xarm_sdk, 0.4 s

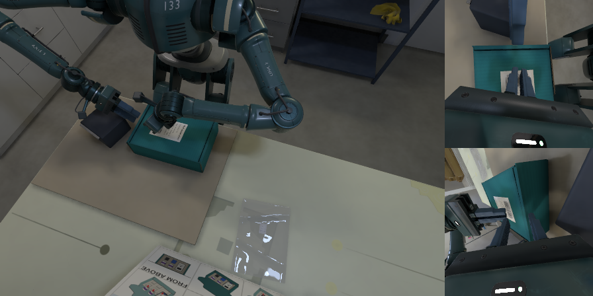R 309 -67 118, 2 80 -60, 1 -60 -80, 40. L 310 12 120, -15 -55 -82, -96 27 0, 7. Base. Camera 687 375 810, -44 -14 -89, -29 96 -1
right.set_servo_cartesian([309.2, -66.8, 118.4, -126.8, -1.1, -0.7])
right.set_gripper_position(311)
left.set_servo_cartesian([309.9, 11.9, 119.6, 179.9, -34.9, -105.6])
left.set_gripper_position(51)
base.move(0.0, 0.0, 0.0)

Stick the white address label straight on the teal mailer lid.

right.set_servo_cartesian([308.4, -117.8, 181.8, -126.1, -1.1, -0.3])
left.set_servo_cartesian([319.0, 71.9, 153.9, 180.0, -37.2, -105.5])
left.set_gripper_position(309)
base.move(-0.1, 0.0, 0.0)
